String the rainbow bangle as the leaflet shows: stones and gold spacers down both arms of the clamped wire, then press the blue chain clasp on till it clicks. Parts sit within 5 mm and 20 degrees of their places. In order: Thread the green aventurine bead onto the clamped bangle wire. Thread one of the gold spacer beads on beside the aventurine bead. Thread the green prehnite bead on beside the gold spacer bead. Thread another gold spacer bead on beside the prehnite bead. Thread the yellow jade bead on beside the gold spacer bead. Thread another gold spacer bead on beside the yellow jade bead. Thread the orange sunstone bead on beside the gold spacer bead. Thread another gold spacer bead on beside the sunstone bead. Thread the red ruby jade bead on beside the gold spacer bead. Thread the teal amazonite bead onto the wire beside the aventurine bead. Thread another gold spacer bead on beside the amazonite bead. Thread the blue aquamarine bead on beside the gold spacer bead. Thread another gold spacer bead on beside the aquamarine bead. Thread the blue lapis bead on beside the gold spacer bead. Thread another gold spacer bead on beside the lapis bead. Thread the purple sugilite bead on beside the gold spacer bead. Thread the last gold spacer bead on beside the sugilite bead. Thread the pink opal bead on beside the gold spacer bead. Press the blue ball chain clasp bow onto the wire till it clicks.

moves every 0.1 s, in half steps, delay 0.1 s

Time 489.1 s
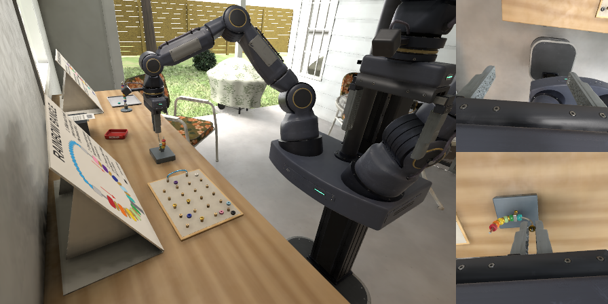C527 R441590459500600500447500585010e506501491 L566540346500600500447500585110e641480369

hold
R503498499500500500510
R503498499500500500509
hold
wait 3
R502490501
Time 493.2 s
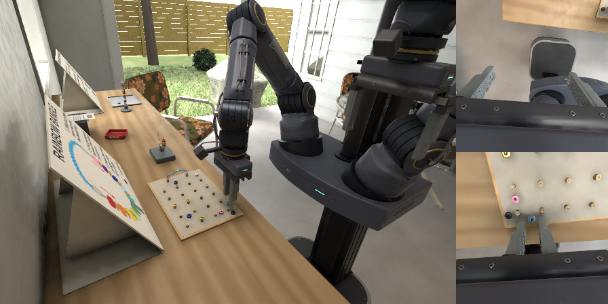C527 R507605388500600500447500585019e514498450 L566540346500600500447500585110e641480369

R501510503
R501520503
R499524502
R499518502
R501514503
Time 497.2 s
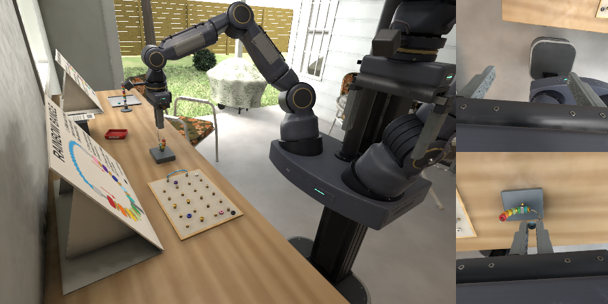C527 R443585459500600500447500585012e509499492 L566540346500600500447500585110e641480369

R498504506
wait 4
R503498499
hold
R503498499
R503498499
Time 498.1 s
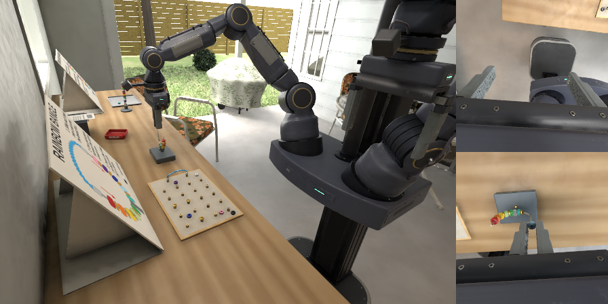C527 R442586460500600500447500585012e508499492 L566540346500600500447500585110e641480369

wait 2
R502502501
R502506501
R502508501
R502510501
R504512501
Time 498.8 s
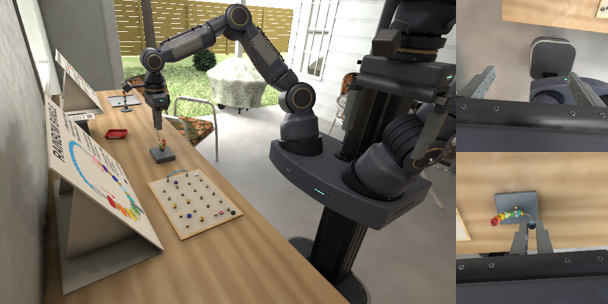C527 R442588460500600500447500585012e507500492 L566540346500600500447500585110e641480369

R502514501
hold
hold
hold
R502498501500500500510
R502498501500500500506
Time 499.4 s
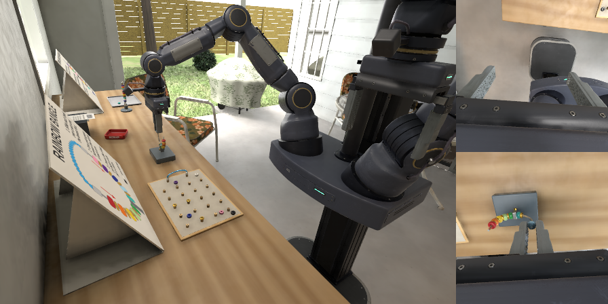C527 R442590460500600500447500585012e507501492 L566540346500600500447500585110e641480369

hold
hold
hold
hold
R503490499
R503474499
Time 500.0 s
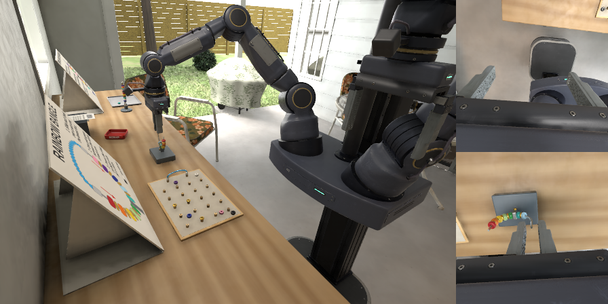C527 R442590460500600500447500585018e507500492 L566540346500600500447500585110e641480369

R509468482
R521480452
R531492420
R537500405
R540502397
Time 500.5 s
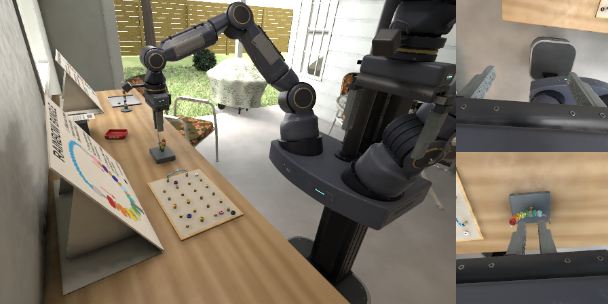C527 R446586448500600500447500585018e508498486 L566540346500600500447500585110e641480369

R540504396
R540508397e488512454
R540512396
R539514399
R539516399
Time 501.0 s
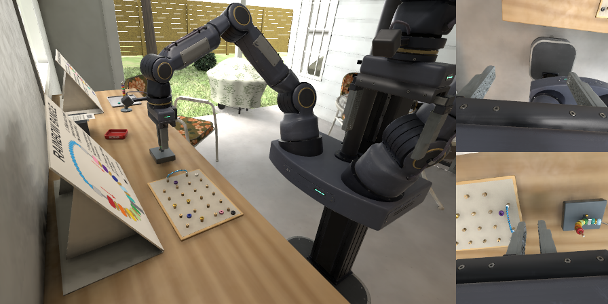C527 R457588419500600501447500585018e505501471 L566540346500600500447500585110e641480369

R540520397
R538524401
R538530407
R534536417
R527540429
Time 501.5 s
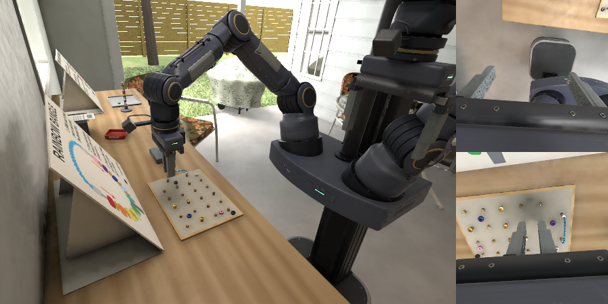C527 R466594394500600501447499585018e504506456 L566540346500600500447500585110e641480369

R519538452
R510532474
R506524490
R503514499
hold
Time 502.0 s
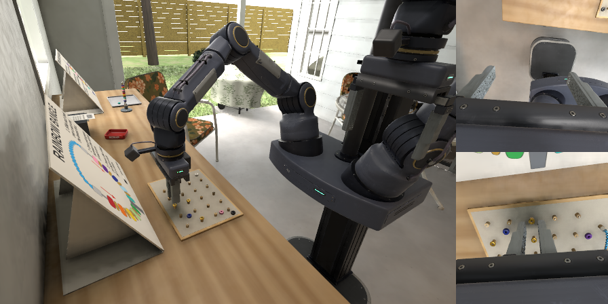C527 R471604382500600501447500585018e503513445 L566540346500600500447500585110e641480369

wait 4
R501498503
hold
hold
R499508502
R499516502
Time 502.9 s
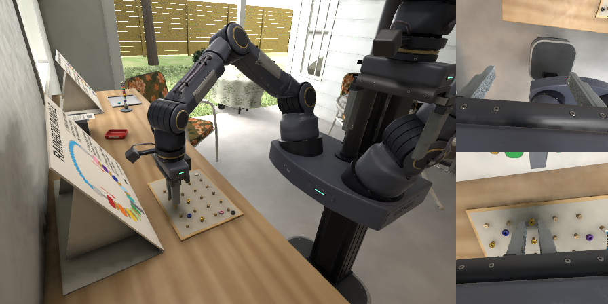C527 R470605382500600500447500585018e503514445 L566540346500600500447500585110e641480369

R501516503
R502512501
R502510501
R501508503
hold
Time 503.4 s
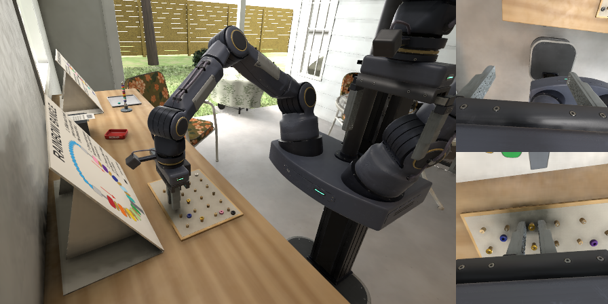C527 R470609382500600500447500585018e502515444 L566540346500600500447500585110e641480369

hold
R502498501500500500482
hold
hold
hold
hold
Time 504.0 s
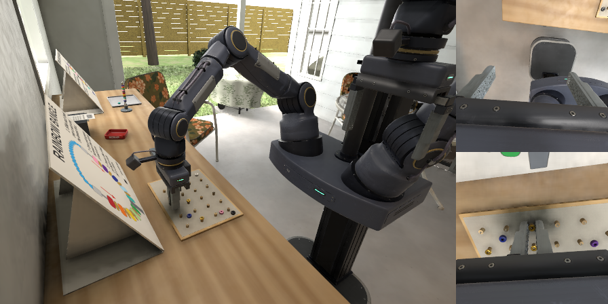C527 R470609382500600501447500585010e502515444 L566540346500600500447500585110e641480369

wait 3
R501486503
R500470504
R494454521
R485444544e499472547
R474444572e499466564
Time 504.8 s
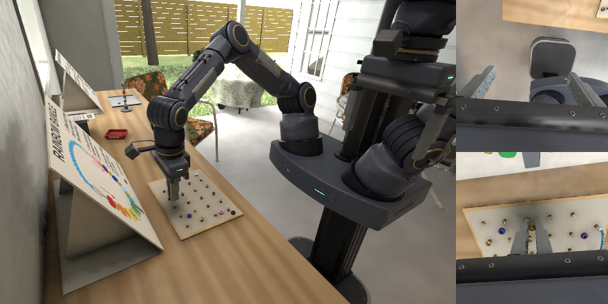C527 R469600386500600500447500585010e503510450 L566540346500600500447500585110e641480369

R466452592500500500500e502464572
R464460600
R463466601
R462472603
R462474603
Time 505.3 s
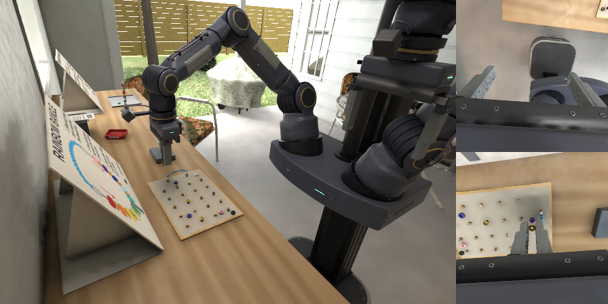C527 R459590413500600500447500585010e504502469 L566540346500600500447500585110e641480369

R462478603
R461480605
R462484603
R462486603
R464490600
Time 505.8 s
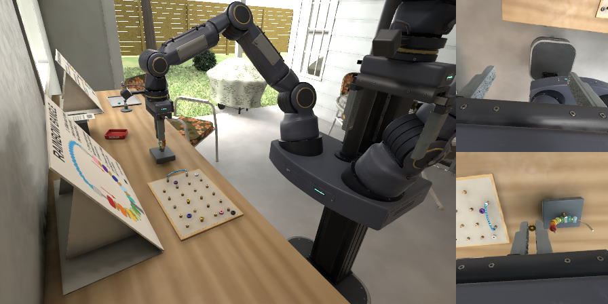C527 R448585441500600500447500585010e507498484 L566540346500600500447500585110e641480369

R467494590
R474500573
R480504557e496510526
R489506534
R495508518
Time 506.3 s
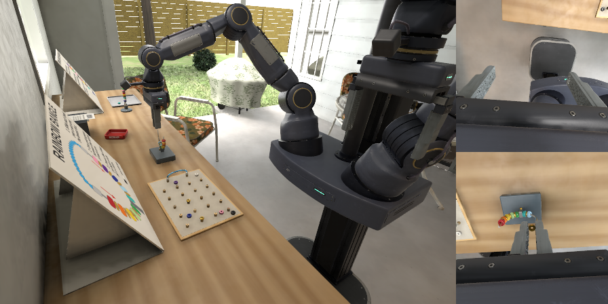C527 R441586459500600500447500585010e507500492 L566540346500600500447500585110e641480369

R500504506
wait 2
R502498501
R502500501
R502502501
R502504501
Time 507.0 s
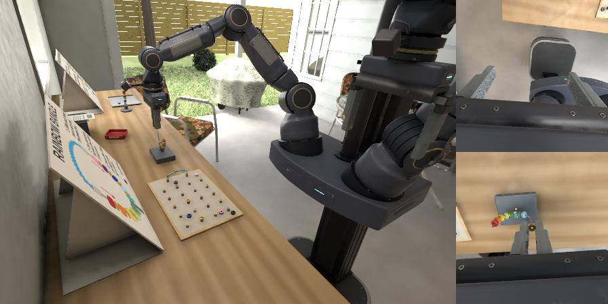C527 R441587460500600500447500585010e507500492 L566540346500600500447500585110e641480369

R502508501
R503510499
R503514499
R502512501
R501510503
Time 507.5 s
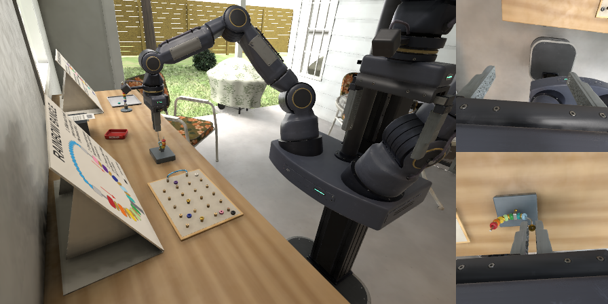C527 R441589460500600500447500585010e506501492 L566540346500600500447500585110e641480369

hold
hold
hold
R502498501500500500510
R502498501500500500509
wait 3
